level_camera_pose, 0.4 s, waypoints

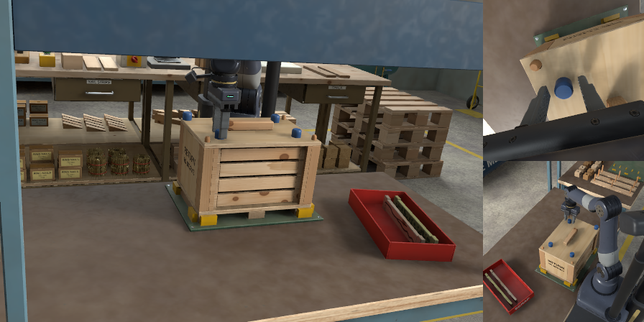R -18 391 1296, 1 100 0, -36 0 93, 46. Base. Camera 635, 3 34 94, 99 -10 0
R495598574501600500464500593046 B500500500

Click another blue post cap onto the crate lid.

R495599574501600500465500593014
